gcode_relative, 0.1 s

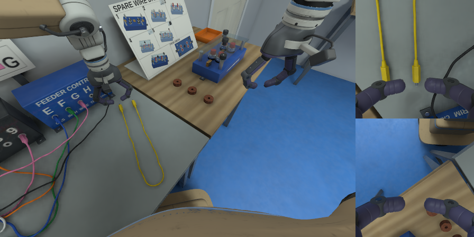R 347 -278 175, 0 0 -100, 0 100 0, 22, tips 0 -20 129, 0 19 130. L 492 142 48, 0 0 -100, -29 96 0, 22, tips 0 20 130, 0 -19 131. Base. Camera 109 -14 414, 59 -11 -80, -18 -98 0

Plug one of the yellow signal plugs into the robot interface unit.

T1 G91 G1 X0.0 Y0.0 Z0.0 A0.0 B0.0 C0.0 S22.5
T2 G91 G1 X0.2 Y1.1 Z-14.8
